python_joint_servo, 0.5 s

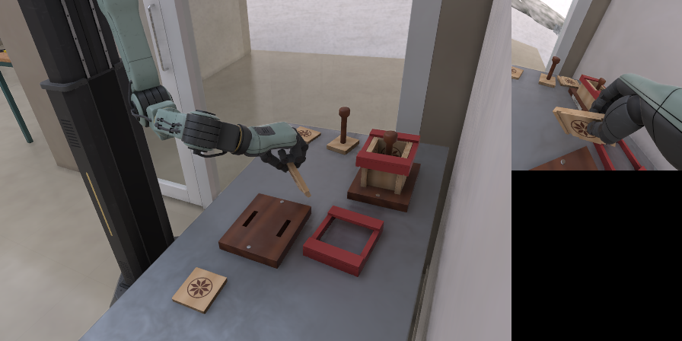R joints 32 10 95 60 -91 -64, 572 -59 148, 19 37 -91, 67 63 39, 8, tips 20 42 148, 30 69 149, 9 69 150, -14 51 68. Torso joints 751. Base. Camera 878 -772 635, -41 73 -54, 89 44 -9
arm.servo_j([0.553, 0.174, 1.666, 1.042, -1.586, -1.121])
arm.gripper.move(0.008)
arm.move_thumb(0.020, 0.042, 0.148)
arm.move_index(0.030, 0.069, 0.149)
arm.move_middle(0.009, 0.069, 0.150)
arm.move_ring(-0.014, 0.051, 0.068)
torso.move(0.751)
base.move(0.000, 0.000, 0.000)

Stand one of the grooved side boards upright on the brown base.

arm.servo_j([0.641, 0.242, 1.570, 1.030, -1.588, -0.832])
arm.gripper.move(0.000)
arm.move_thumb(0.023, 0.071, 0.136)
arm.move_index(0.028, 0.056, 0.144)
arm.move_middle(0.007, 0.054, 0.142)
